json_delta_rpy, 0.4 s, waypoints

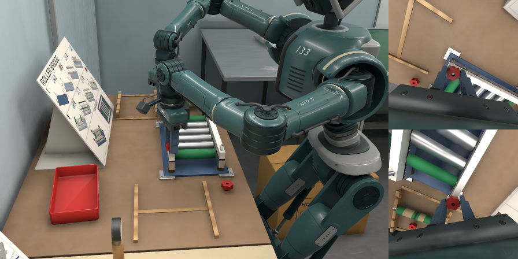R 483 -147 88, 0 0 -100, 78 63 0, 31. L 485 144 89, 0 0 -100, 27 -96 0, 30. Base. Camera 557 1135 647, -12 -88 -45, -99 12 3

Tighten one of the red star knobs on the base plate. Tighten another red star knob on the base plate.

{"right": {"position": {"x": -0.1, "y": 0.3, "z": 0.8}, "rotation": {"roll": 0.3, "pitch": 0.1, "yaw": -47.8}, "grip": 0.25}, "left": {"position": {"x": -0.1, "y": 0.1, "z": 0.2}, "rotation": {"roll": 0.0, "pitch": 0.0, "yaw": -47.8}, "grip": 0.25}, "base": {"forward": 0.0, "left": -0.1, "turn_left": 0.0}}
